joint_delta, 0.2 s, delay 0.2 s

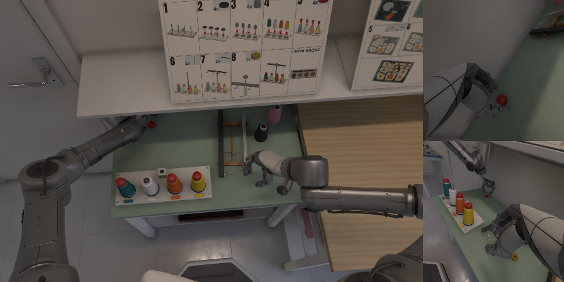R joints 35 67 -81 126 18 -31 72, 453 -160 902, -17 29 -94, 87 49 0, 32, tips 15 26 134, 25 75 135, 7 75 135, -11 43 71. L joints 53 32 -84 58 59 -21 22, 759 191 775, 0 0 -100, -86 50 0, 37, tips 14 -24 134, 26 -77 135, 7 -78 135, -11 -43 71. Torso joints 849. Base. Camera 151 -5 1884, 41 -3 -91, -8 -100 0

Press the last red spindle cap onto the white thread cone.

Rt500500500i500499500r500501500 L505463462429573541448486t501492500i500508500m500509500r500500500 B500500500
